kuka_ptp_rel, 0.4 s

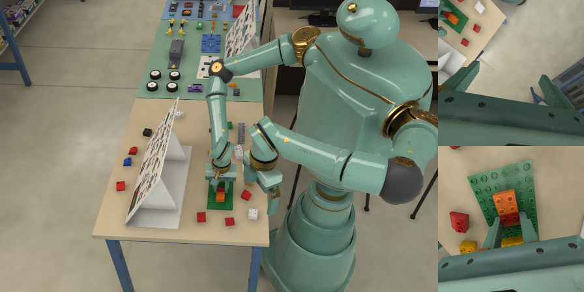R joints 69 33 -109 93 -135 72 -10, 400 -168 25, 0 -1 -100, 87 -49 1, 31. L joints 117 34 -106 101 139 -101 95, 450 149 375, 1 0 -100, 0 100 0, 110. Torso joints 424. Base. Camera 850 701 1213, -32 -64 -70, -89 45 0

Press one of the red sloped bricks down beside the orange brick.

R: PTP_REL {A1 0.71, A2 0.48, A3 0.00, A4 1.30, A5 -0.11, A6 0.73, A7 0.28}
R: GRIP(19.5)
L: PTP_REL {A1 0.11, A2 0.07, A3 -0.01, A4 0.28, A5 -0.01, A6 0.04, A7 0.18}
